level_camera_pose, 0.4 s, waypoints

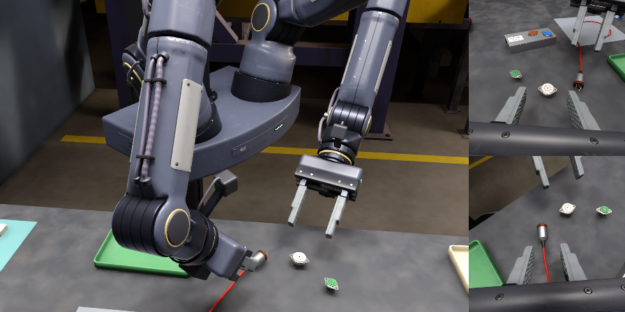R 9 491 501, 46 73 51, 74 0 -67, 36. L 136 497 585, -39 50 -77, -89 0 45, 56. Camera 1405, 0 52 85, 100 0 0
R502623375546573551574500433036 L534624396461550423411500545056

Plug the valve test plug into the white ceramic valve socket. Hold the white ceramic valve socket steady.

R503626377546571553575500434036
